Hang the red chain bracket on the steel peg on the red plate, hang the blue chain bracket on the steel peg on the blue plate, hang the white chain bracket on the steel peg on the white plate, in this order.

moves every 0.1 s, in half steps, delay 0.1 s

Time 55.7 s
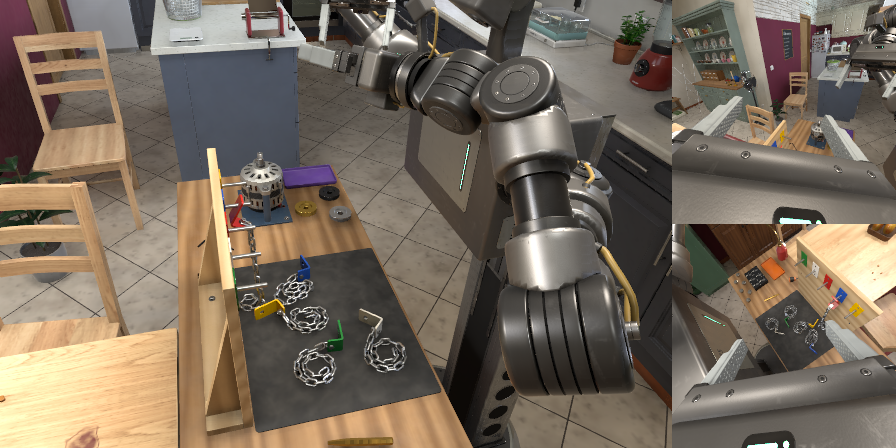C537 R507575491488573433402500517110e486557585 L498559427432507573571533562110e550586324

hold
B496500505
B484500516
B468499532
L515496500 B455498547
R522494501 B446497556
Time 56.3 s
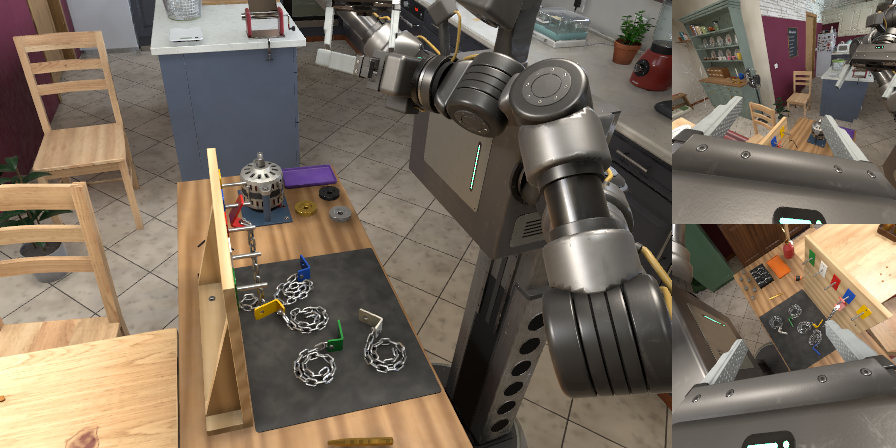C537 R512576489493573432401501511110e487557582 L506560425428508569567532567110e562586324

B440497561
B440497560
L495500504 B447497554
B458498543
B472499528
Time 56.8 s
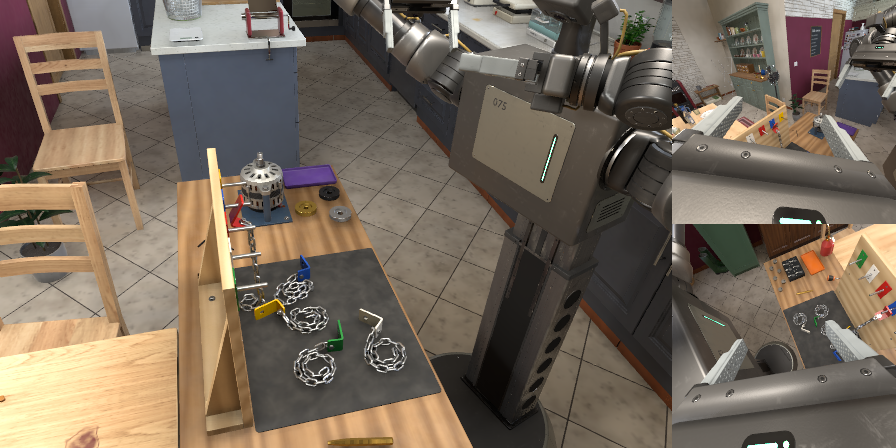C537 R541575486506573432400500490110e494557571 L549559421415507552551533579110e621586334

B487500511
L485504496
R488504497
hold
hold
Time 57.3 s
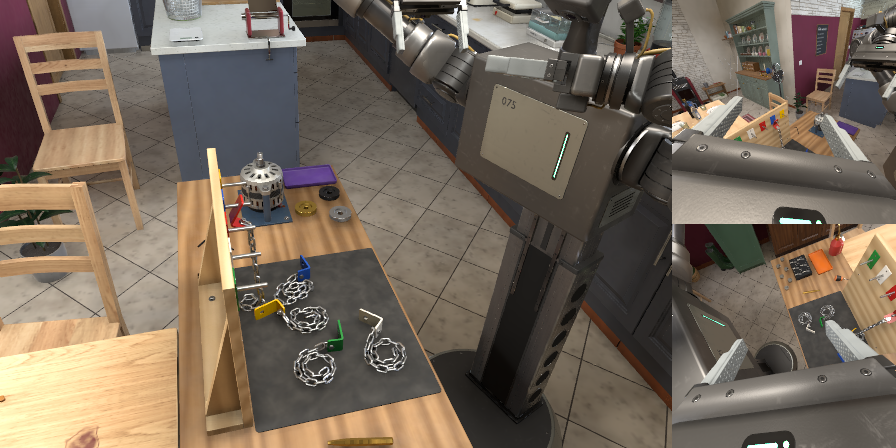C537 R544575486509573432401500487110e497557569 L554560422413507550549533581110e635586338

hold
hold
hold
hold
R497500499
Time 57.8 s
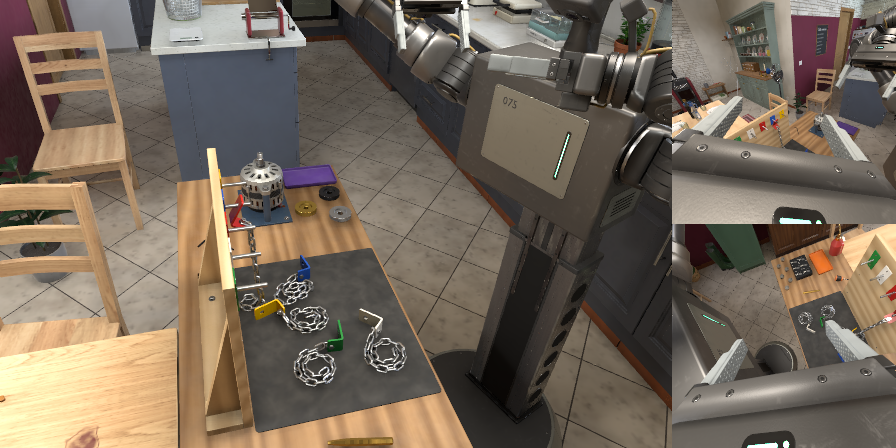C537 R544575486509573432401500487110e496557569 L555559422413507550549533581110e635586338

hold
R497504499500502500500
R463528482504508494500e498516519
R422558465509514487500e492530521
R399578456510518484500e479544512
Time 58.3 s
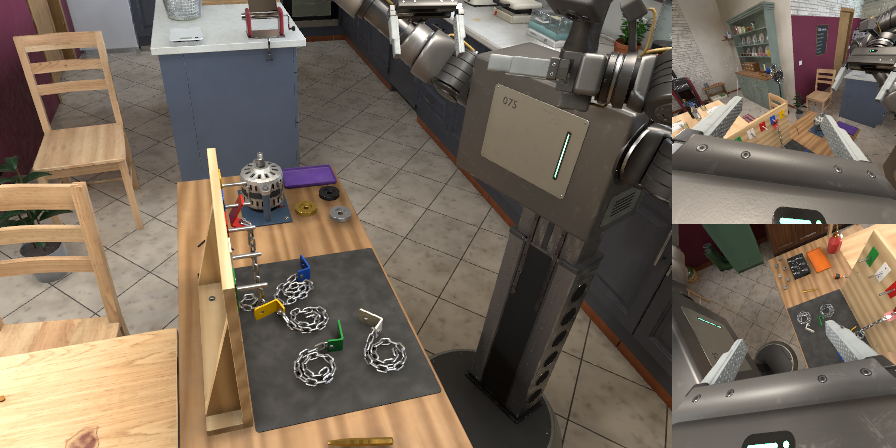C537 R540579484508574433400502491110e496558570 L555559422413507550549533581110e635586338

R397586457506520489500e475548503
R399590458501522493500e476550505
R405590460497524497500e477552502
R406590459493526499500e474558496
R406588459490528502488
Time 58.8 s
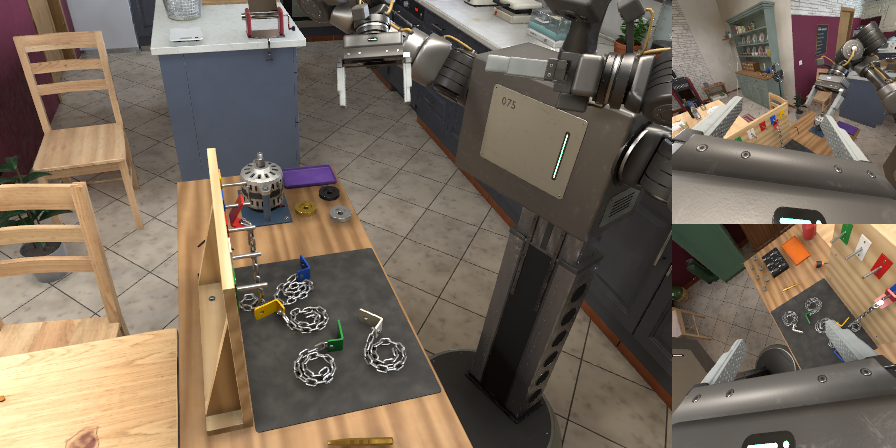C537 R516600473503576435401511508110e491569571 L554559422413507550549533581110e635586338

R419572467489526505500
R440552475490520507467
R467530486494512505500
R487512495
R497502499498502501500e507488510
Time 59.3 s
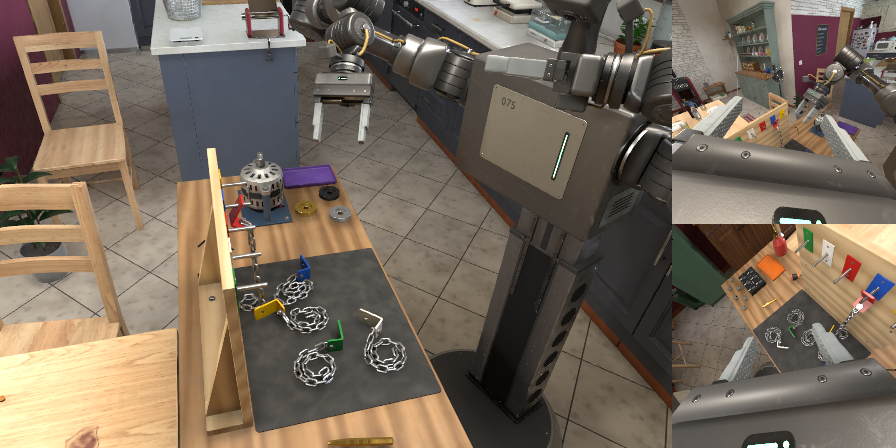C537 R501614467490571430403509523077e486581570 L554559422413507550549533581110e635586338

Re516470517
Re521462521
Re523460520
Re524460518
Re525460515
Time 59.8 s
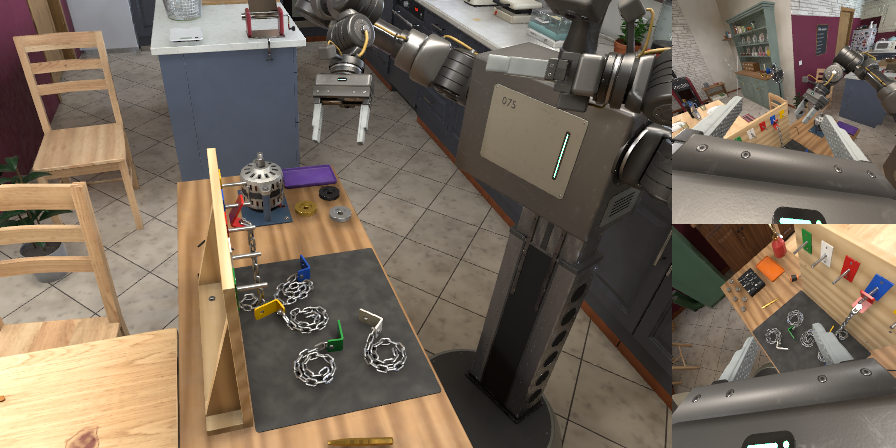C537 R500614467490570430403509523077e489574573 L554559422413507550549533581110e635586338

R500500500e524460513
Re525458511
R500500500500500500480e526460508
R497504499498502501500e515478504
R489508496498504501500e501498497
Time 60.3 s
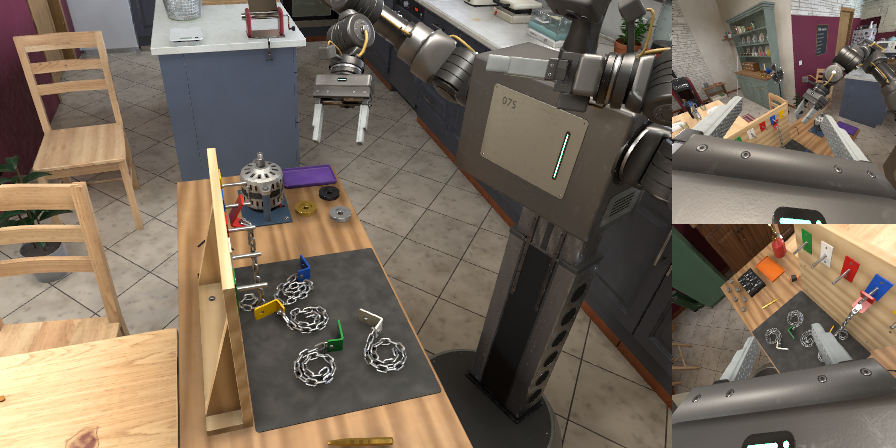C537 R500614466490570430403509523075e495564576 L554559422413507550549533581110e635586338

R460534485492514506500
R427566470484528514500
R406590464476540520500
R403592465474546525500
R412588477473550528500
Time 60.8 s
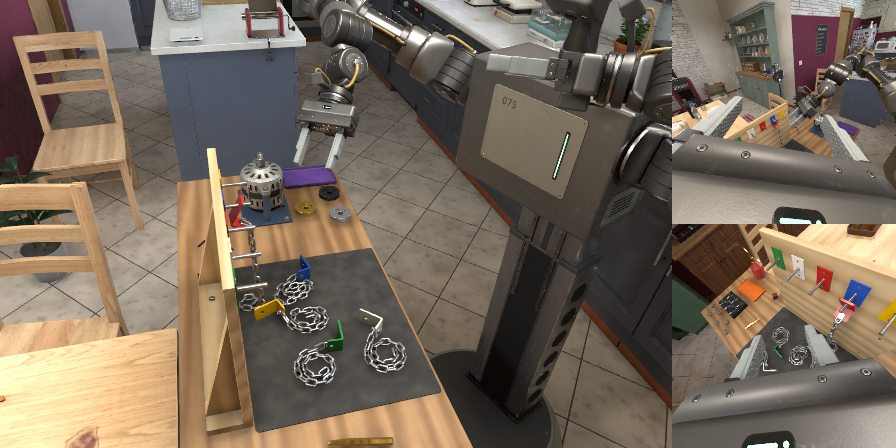C537 R486627461469560426409504542057e490571571 L554559422413507550549533581110e635586338

R428578487472550530500e453576422
R453558498477542526500e466560430
R473536504484528518500e479530444
R486520504490520511500e494506452
R490518502493516510500e496480438
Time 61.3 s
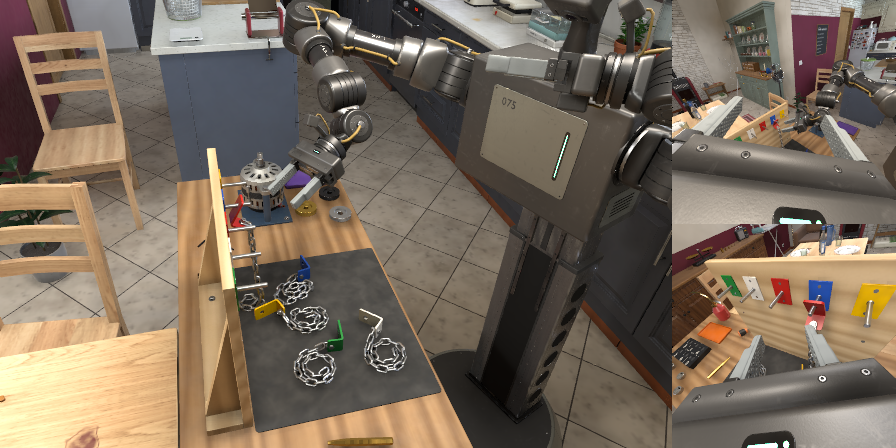C537 R473642459436538434428498569057e481585556 L554560422413507550549533581110e635586338

R491516500493516510500e506446412
R492520497493514510500e513430399
R487516500493514510500e519436412
R477518502491522513500e502496442
R468522506488534517500e481570467
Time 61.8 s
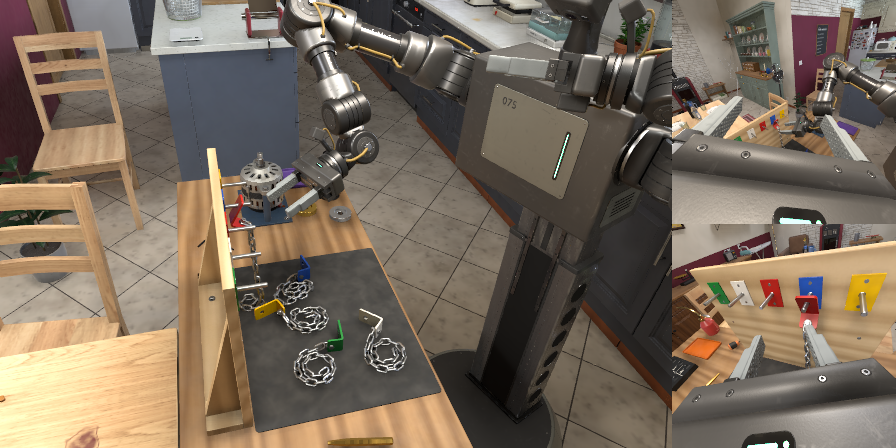C537 R470646458425529440437497578057e482575537 L555560421413507550549533581110e635586338

R465534510487542519500e470622472
R463536506486548522500e476640463
R468534502485550525500e485638454
R482524499490534516500e497594469
R495510498495516509500e500546485
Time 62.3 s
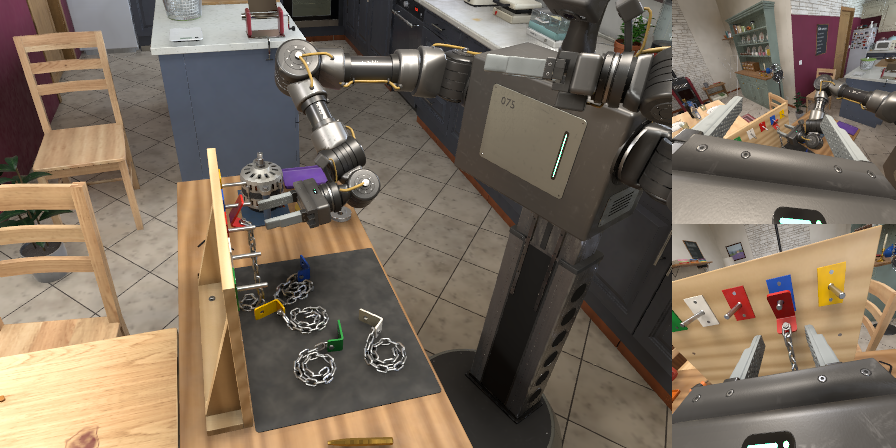C537 R462654460405509470470499595057e478600528 L554559422413507550549533581110e635586338

Re497508495
hold
hold
hold
hold
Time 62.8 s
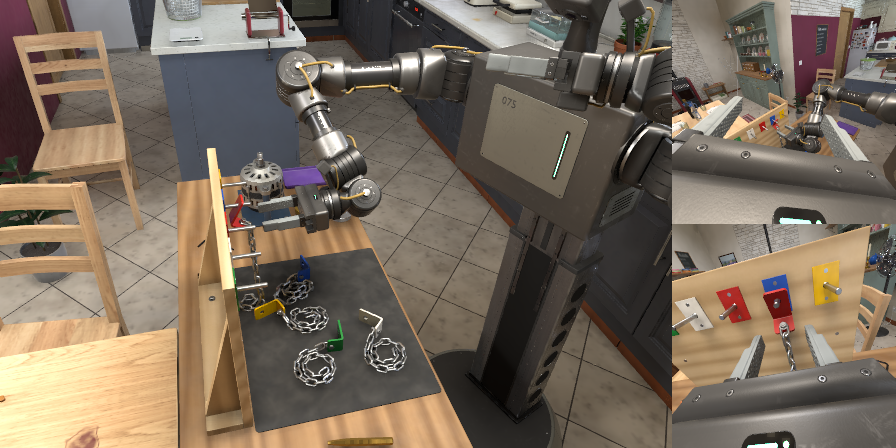C537 R461654460404506473473499596057e478605526 L554559422413507550549533581110e635586338

R501500497
R502500499
hold
hold
hold
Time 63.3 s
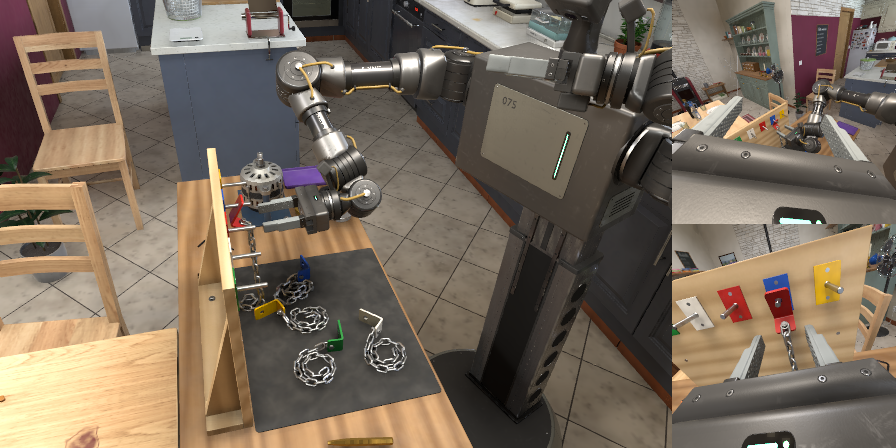C537 R462654459404506473473499596057e478605525 L554559422413507550549533581110e635586338

hold
R467502491501500497491e495506518
R433504484e498504525
R422506483501500497500
R436506485
R463502491
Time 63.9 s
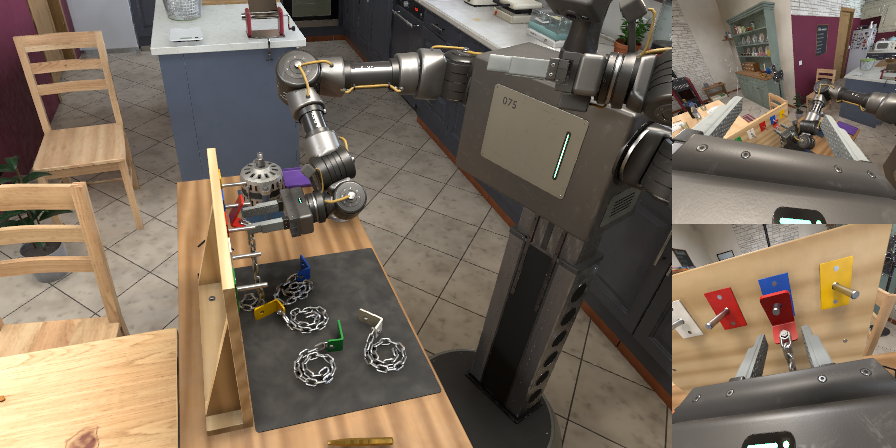C537 R452655457404508474473499596048e477606529 L554559422413507550549533581110e635586338

R484500494
hold
hold
hold
R498500501500500500460
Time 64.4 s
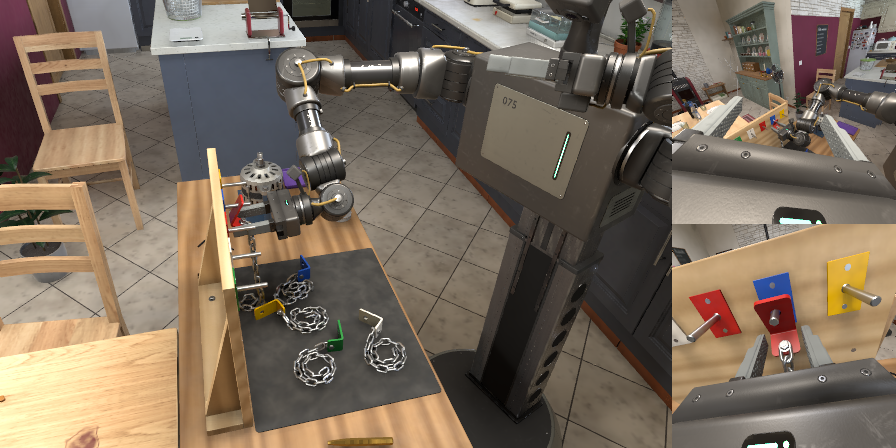C537 R447655455404508473473499596048e477605528 L555559422413507550549533581110e635586338

R500500500500500500460
R500500500500500500460
R502500499500500500490
R502500499500500500490
R502500499500500500490
hold
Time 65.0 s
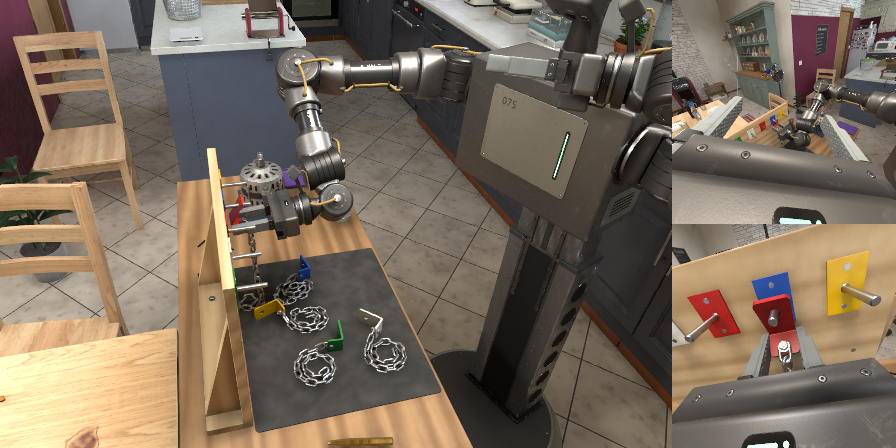C537 R447655455404508473473499596035e477605529 L554559422413507550549533581110e635586338

hold
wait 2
R510502502504500485500
R519504502507502472500
R524504504508502465500e512630583
R525502506507502468500e523634560
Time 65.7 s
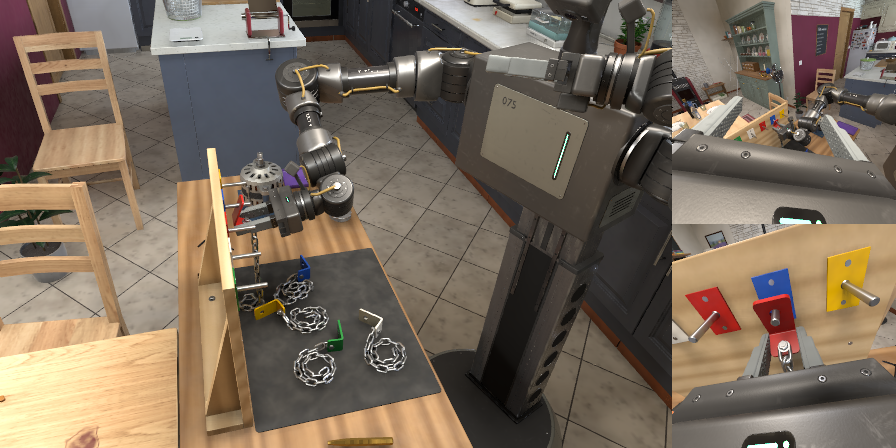C537 R449656456405521475475499597035e477614536 L554559422414507550549533581110e635586338

R528500507508500470500e534628535
R531498510506500475500
R534498511504500480500
R534496511503500488500
R533498509503502488500
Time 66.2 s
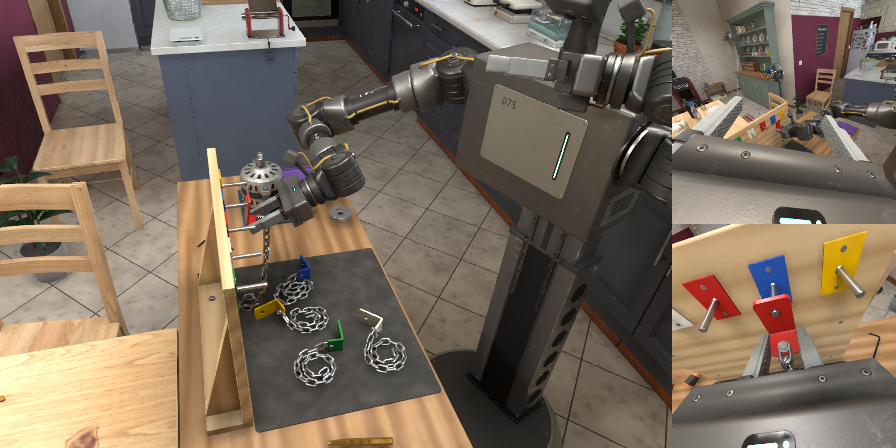C537 R456657458413543477474500597035e484642545 L554559422413507550549533581110e635586338

R536496501503502488500
R537498490502500486500
R533498463504500489500
R525498436503500492500
R521498416
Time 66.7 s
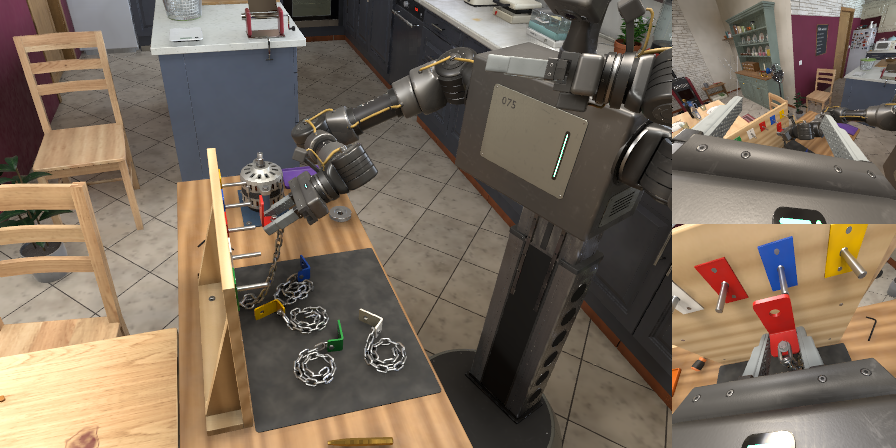C537 R464656454418552479475500597035e487649539 L554559422413507550549533581110e635586338

R517498413500500496500e509498410
R514498439
R507496472
hold
R500498504
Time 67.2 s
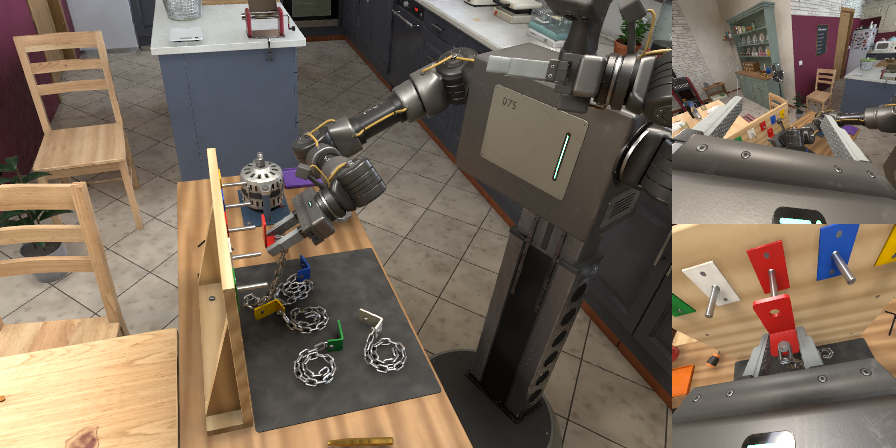C537 R467656440419554479475500597035e489649521 L554560421413507550549533581110e635586338

hold
hold
hold
hold
hold
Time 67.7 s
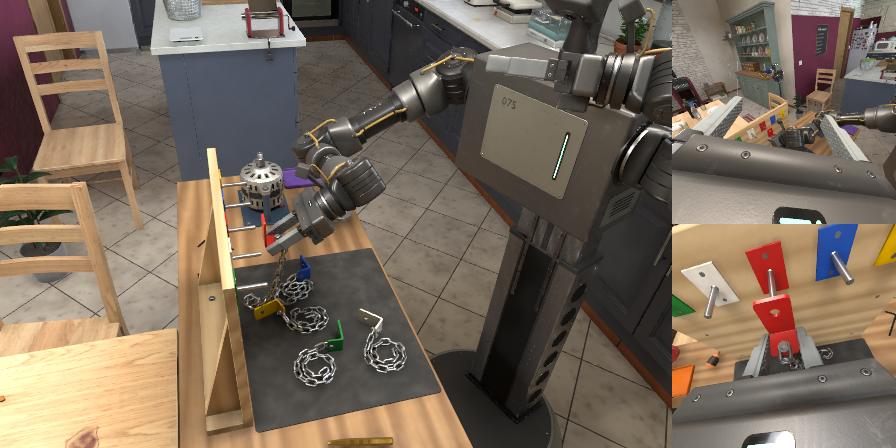C537 R467656440419554479475500597035e489649522 L554559422413507550549533581110e635586338

hold
R498500501
R495500498502500499500
R491500495
R489498496
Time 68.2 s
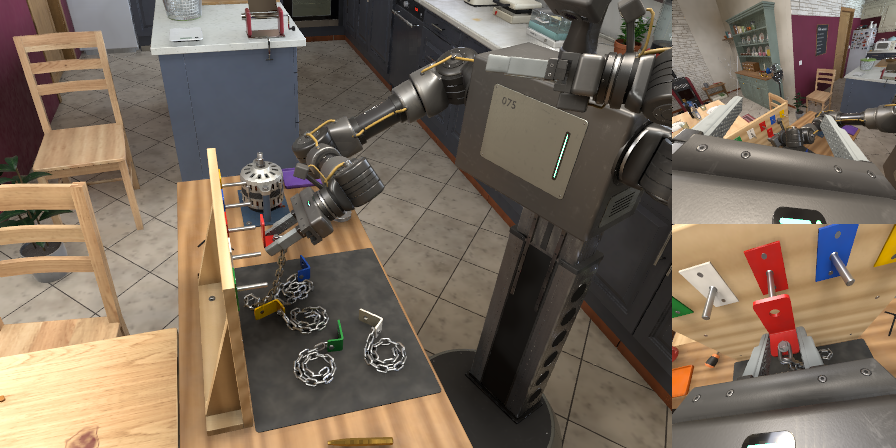C537 R466656440419555479475500597035e489649522 L554559422413507550549533581110e635586338

R488498497
R488498499
R490498498
R490498498
R492498497
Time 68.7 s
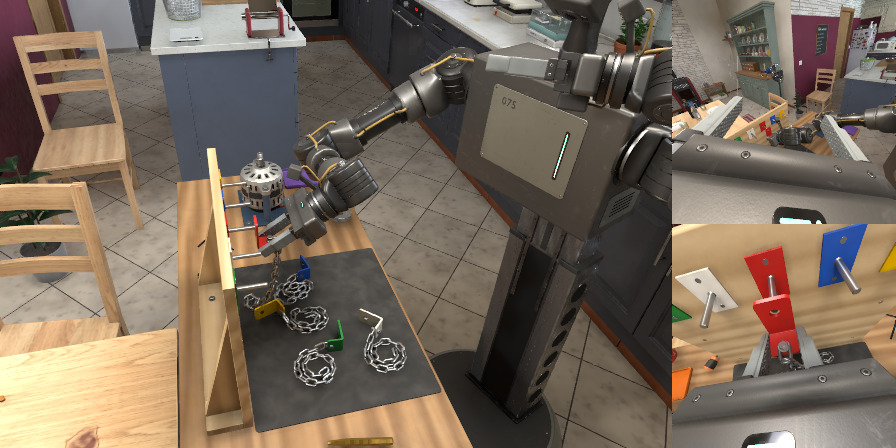C537 R463656439419555479475500597035e490650521 L554559422413507550549533581110e635586338

hold
hold
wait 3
R502498504
hold
hold
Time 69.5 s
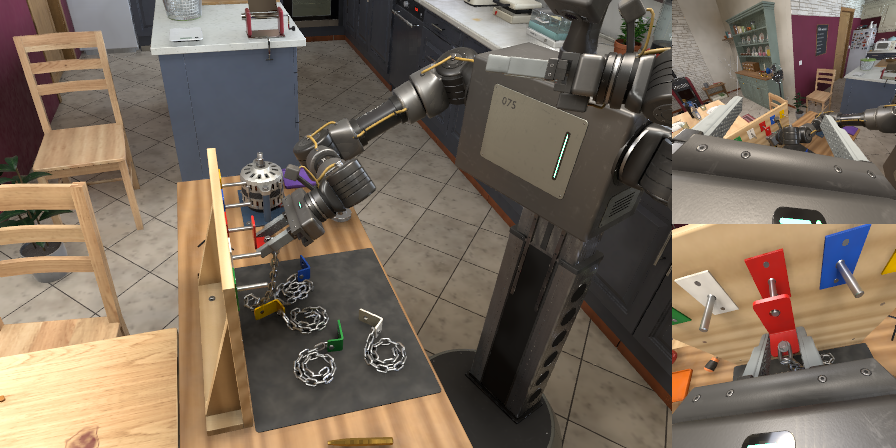C537 R463656439419555479475500597035e490651521 L554559422413507550549533581110e635586338

hold
R488498497500500509500
R474498492498500519500
R465496490494500525500
R466498489494500525500
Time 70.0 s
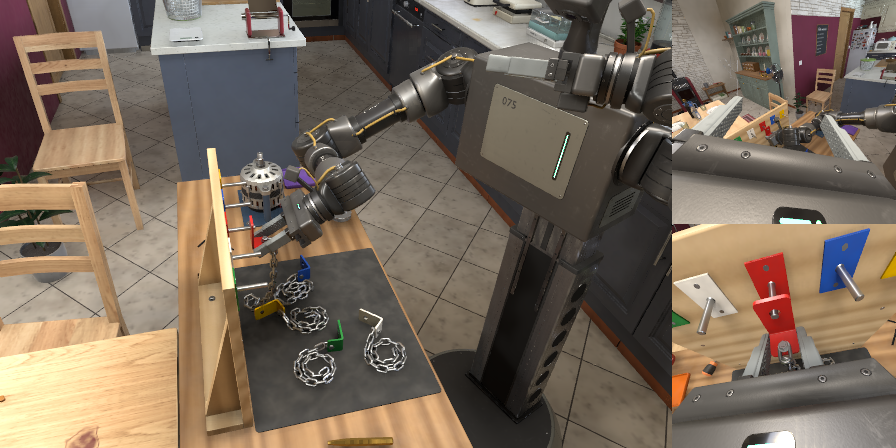C537 R460656438416550479475498597035e488647522 L554559422413507550549533581110e635586338

R467498491494500525500
R470498492495498522500
R480498496495498513500
R493500499498500505518
hold
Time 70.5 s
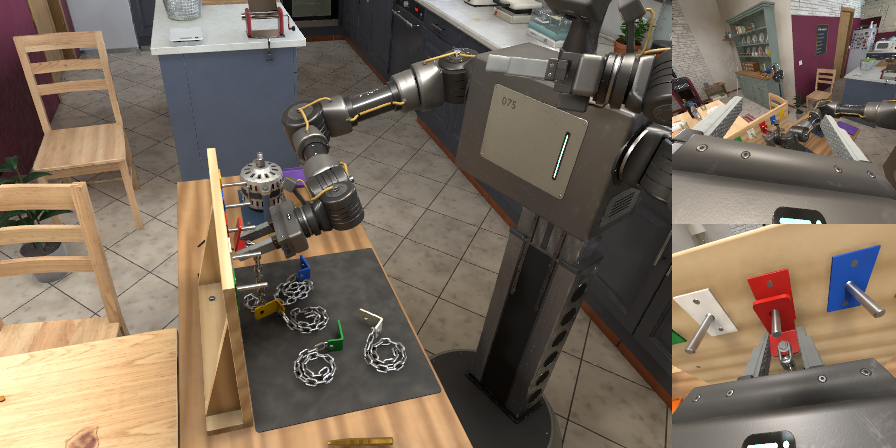C537 R452656436408532477475498597035e482633523 L554559422413507550549533581110e635586338

hold
hold
hold
hold
hold
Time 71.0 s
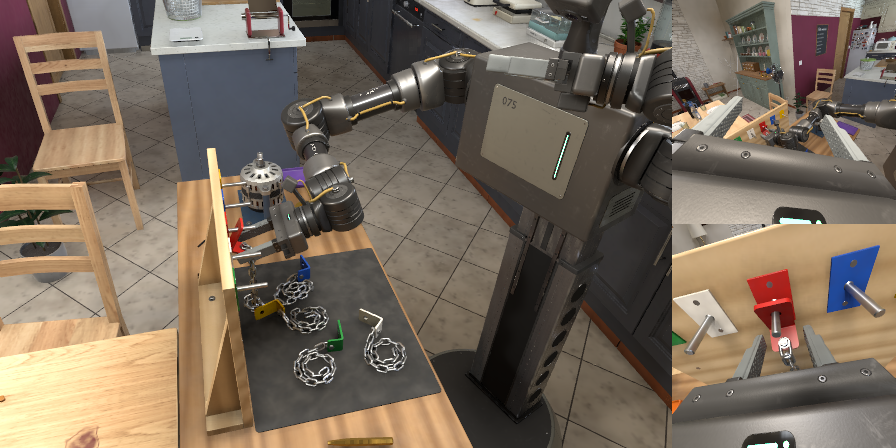C537 R452656436408531477476499597053e482632523 L554559422413507550549533581110e635586338

hold
hold
hold
hold
hold
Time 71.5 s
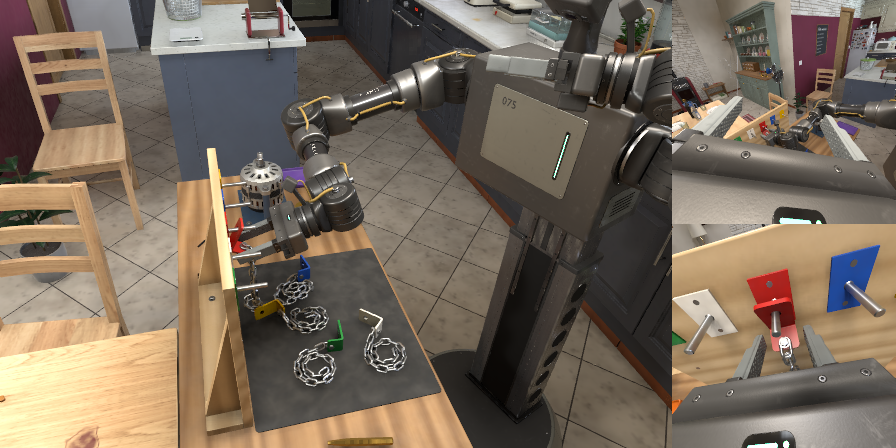C537 R452656436408531477476499597053e482632523 L554559422413507550549533581110e635586338

hold
hold
hold
hold
hold
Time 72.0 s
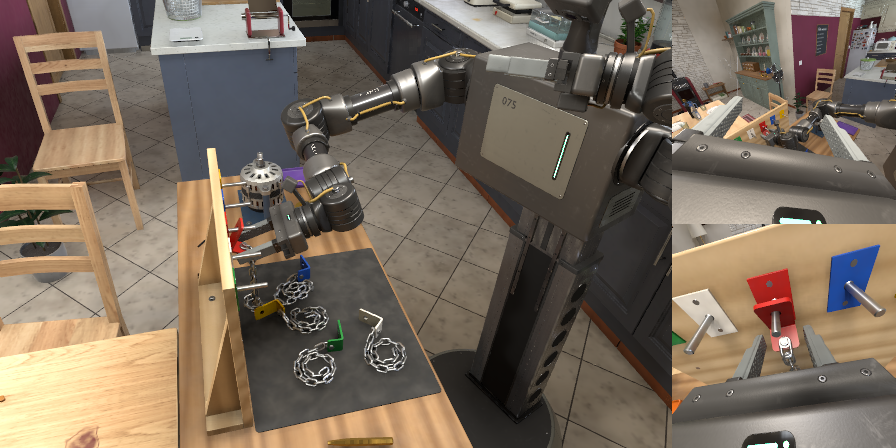C537 R452656436408531477476499597053e482632523 L554559422413507550549533581110e635586338

hold
hold
hold
Re502510504
Re505520506
Re507524506
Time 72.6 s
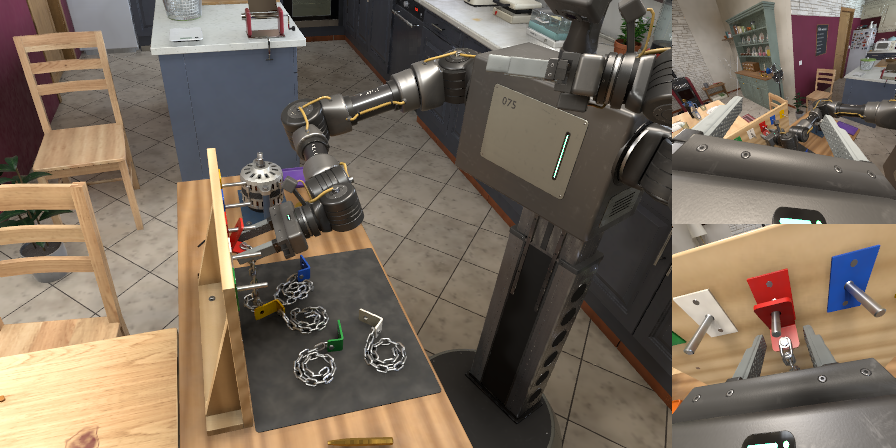C537 R452656436408531477476499597053e482633523 L554559422413507550549533581110e635586338

Re508524503
Re511528499
Re512528497
Re512526492
Re512526488
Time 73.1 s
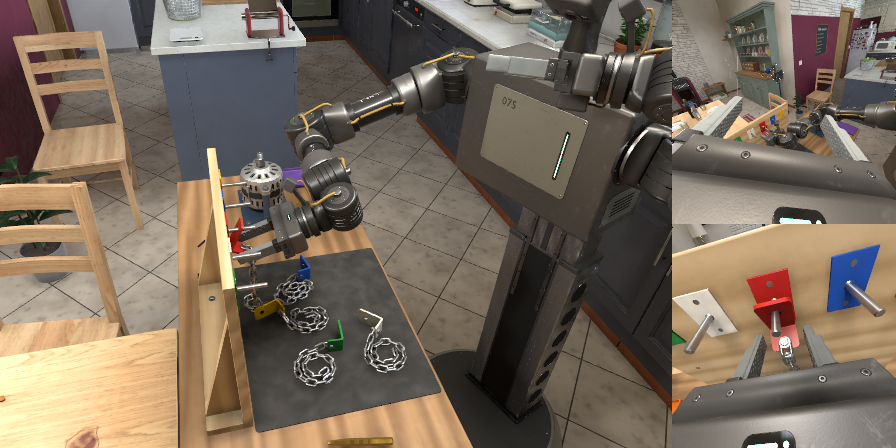C537 R452656436408531477475499597053e484639523 L554559422413507550549533581110e635586338

Re514526487
Re515526484
Re515526480
Re518524476
R517496503e529542478
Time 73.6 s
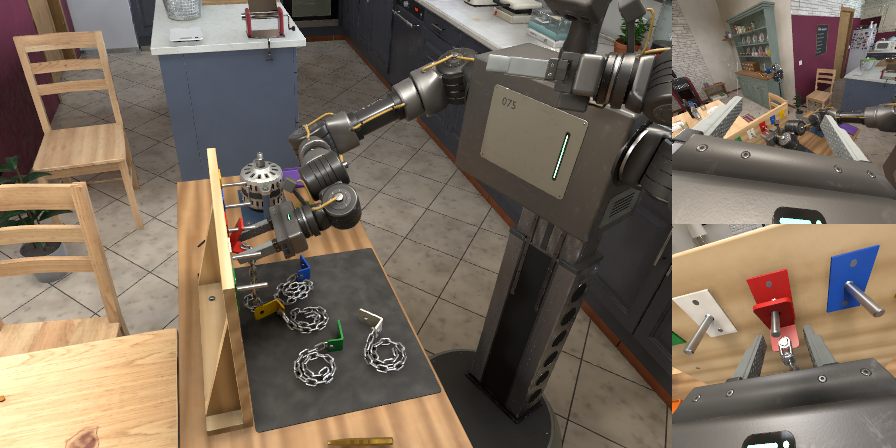C537 R452656436408531477475499597053e487645520 L554559422413507550549533581110e635586338

R555486514499498498500
R575488534497490497500
R570504560489472496500
R548524575488462492500
R529536573491462484500
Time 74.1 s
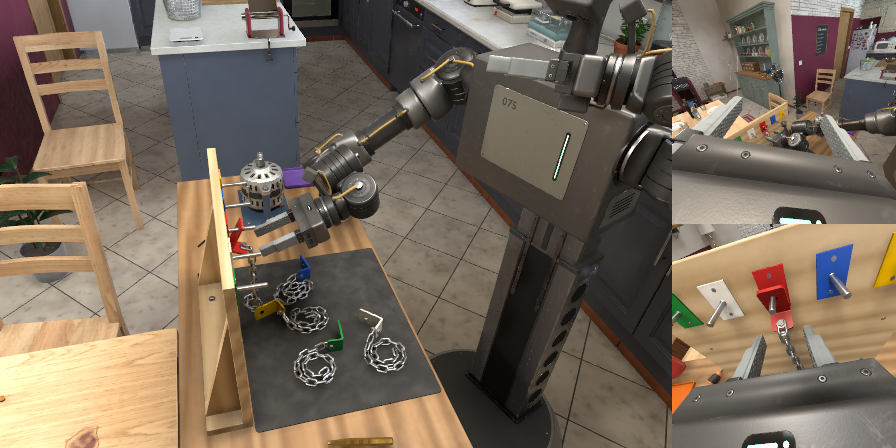C537 R464655442411532469468502595053e495660524 L555559421414507550549533581110e635586338

R514538560497468479500
R513534547499468478505e530536585
R521524526499472483500e486476542
R514520526504484485500e431396518
R501522530510494484500e424378517
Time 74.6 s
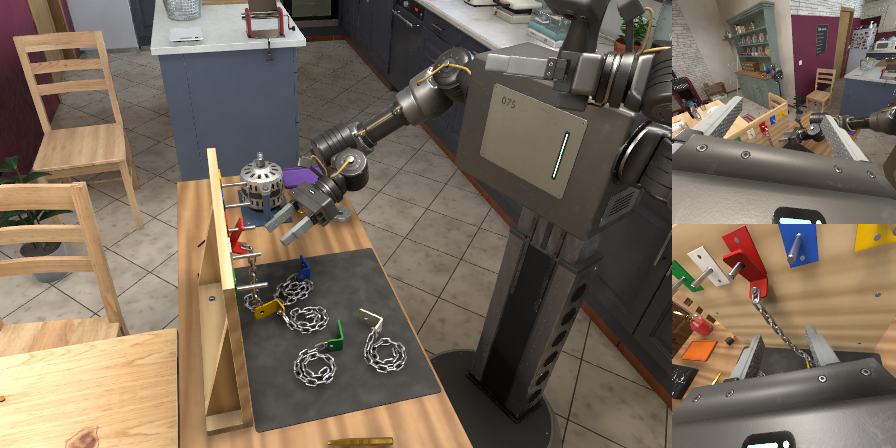C537 R470663455429542443443514581058e498664549 L554559422414507550549533581110e635586338

R493524536512498483500e447402529
R499524531510496482500e474438534
R504520527508494483521e489458534
R506512517506496489500e492474521
R506510513507498490522e487470510
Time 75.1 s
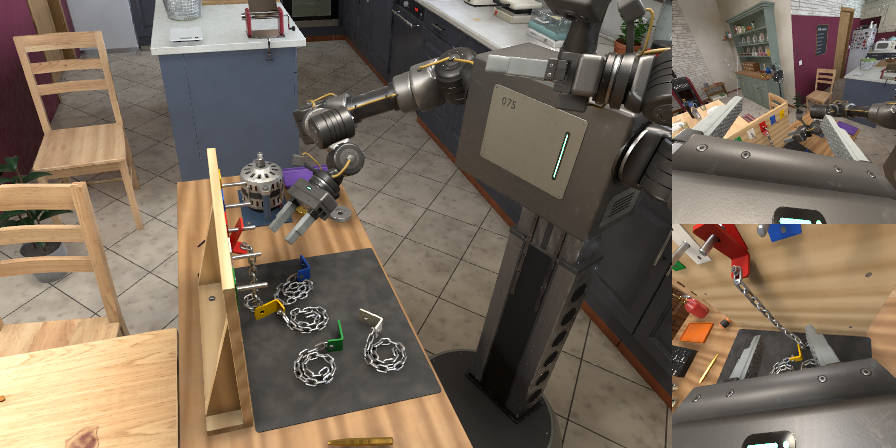C537 R471668462438554444441515579060e487644555 L554559422413507550549533581110e635586338

R513526527516496477500e480440509
R519546551527498463500e474416514
R525562568538500454500e475408507
R530568574544504451500e478412495
R532572575546508452500e481422482
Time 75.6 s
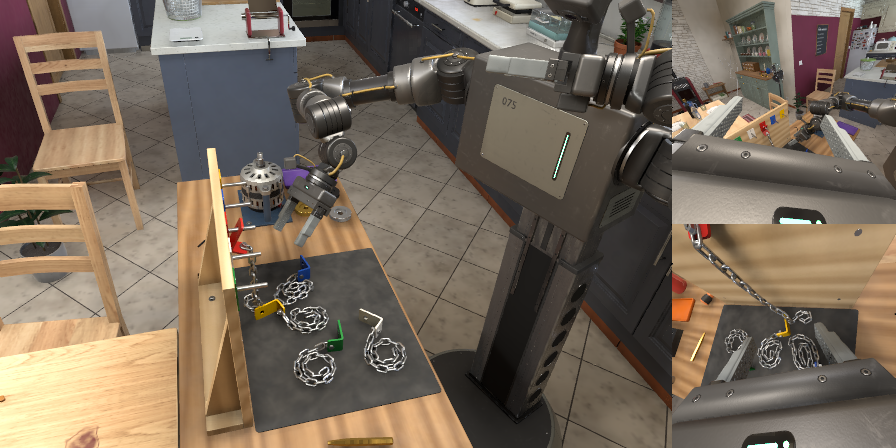C537 R474676471453575453443515581082e482629558 L554559422413507550549533581110e635586338

R532572575546510452500e487440477
R534576575549510453500e488452468
R532570569544510458500e490466465
R520544544530508473500e493480470
R508516518e497490484
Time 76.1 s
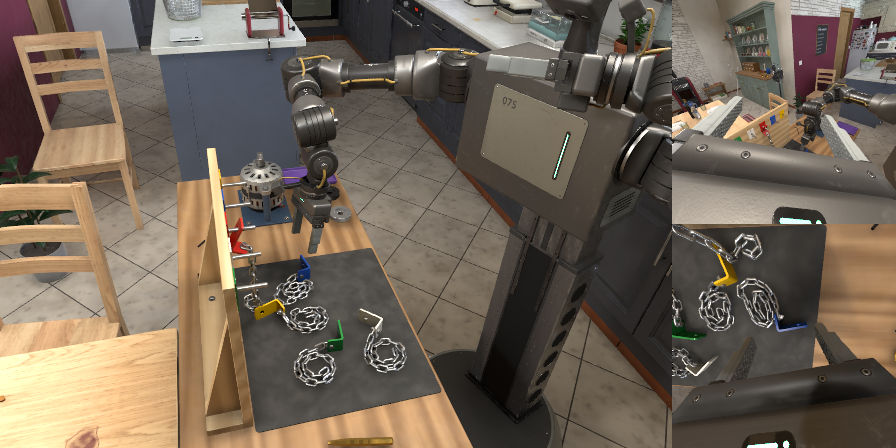C537 R482694490486598490453502588082e479615553 L554559422413507550549533581110e635586338

hold
hold
R500500500
hold
hold
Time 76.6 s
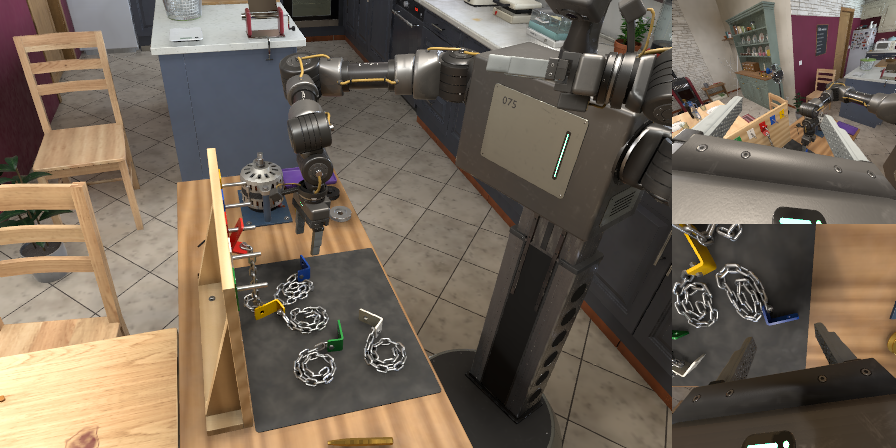C537 R483696492491599496455500589082e478614551 L555559422413507550549533581110e635586338

R497502499
hold
hold
R500506500500500500491
R499534498e499504494
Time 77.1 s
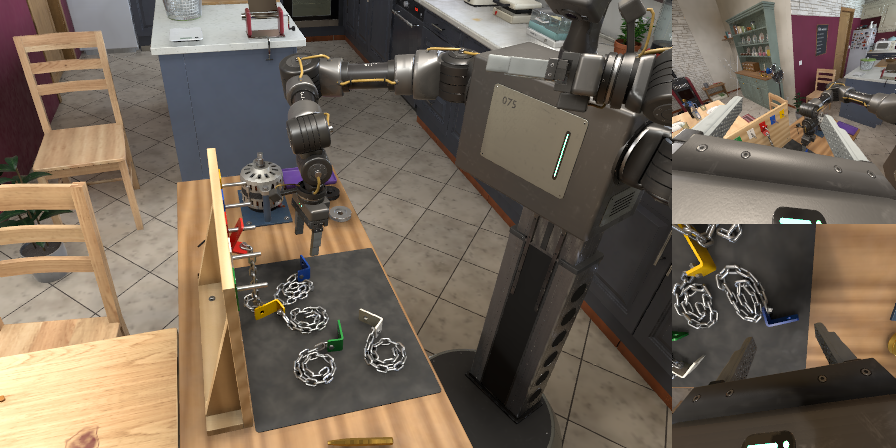C537 R483697492491599496455500589082e478614551 L554559422413507550549533581110e635586338

R498562496e499508487
R497572495498498501500e500512485
R496564495e501520488
R495554498
R496544500
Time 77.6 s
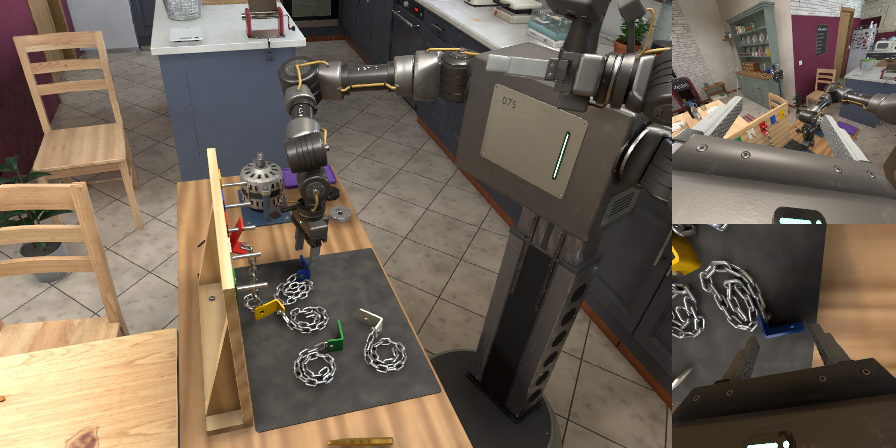C537 R482709491491599495455500589073e478617549 L554559422413507550549533581110e635586338

R497528499
R499512498
hold
R500500500
R501500502501500502460
